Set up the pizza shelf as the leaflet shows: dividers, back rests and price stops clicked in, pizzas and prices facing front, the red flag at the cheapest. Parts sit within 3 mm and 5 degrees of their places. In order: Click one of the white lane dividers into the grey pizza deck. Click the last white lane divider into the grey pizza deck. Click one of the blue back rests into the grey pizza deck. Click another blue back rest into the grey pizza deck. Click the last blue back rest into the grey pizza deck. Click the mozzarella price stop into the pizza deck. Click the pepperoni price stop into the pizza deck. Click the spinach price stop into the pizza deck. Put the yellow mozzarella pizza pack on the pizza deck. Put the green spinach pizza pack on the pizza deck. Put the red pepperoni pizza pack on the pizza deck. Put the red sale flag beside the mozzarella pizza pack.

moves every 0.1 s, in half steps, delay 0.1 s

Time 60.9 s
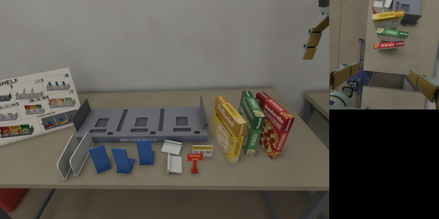C535 R623574393500600500508500600176e688412332

hold
B502500500
B507500500
B514500500
B522501500
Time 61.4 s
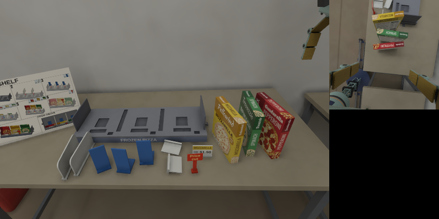C535 R621574394500600500508500600176e687412332

B530501500
B536501500
B542501500
B547501500
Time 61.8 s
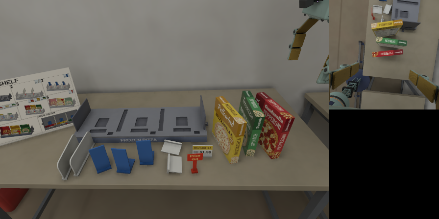C535 R606574394500600500508500600176e671412333

B553502500
B558502500
B562502500
B564502500
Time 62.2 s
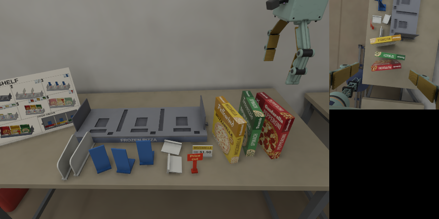C535 R582574396500600500508500600176e647411334

B567502500
B569502500
B570502500
B570502500
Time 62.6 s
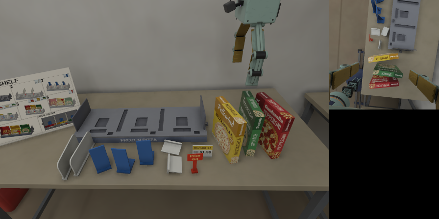C535 R556574397500600500508500600176e625412335

B569502500
B567502500
B565502500
B562502500
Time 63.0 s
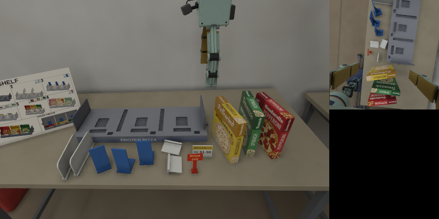C535 R524574398500600500508500600176e589412337

B559502500
B554502500
B549501500
B543501500
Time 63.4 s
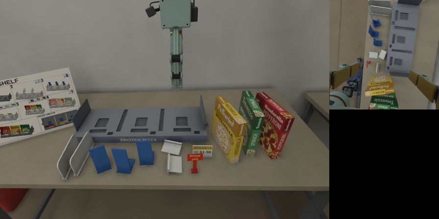C535 R503574399500600500508500600176e570412338

B537501500
B530501500
B524501500
B517501500
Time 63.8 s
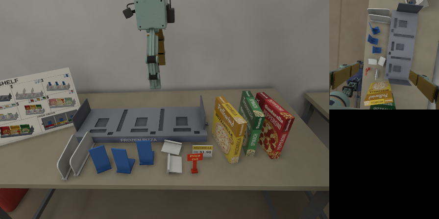C535 R487574400500600500508500600176e552412339

B509500500
hold
hold
hold
